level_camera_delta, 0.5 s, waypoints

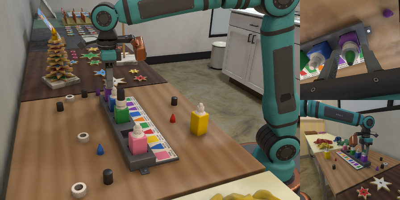R -141 350 857, 0 100 0, -24 0 97, 46. Base. Camera 454, 1 44 90, 100 -2 0

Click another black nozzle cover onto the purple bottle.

R497466502500488501500 B500500500
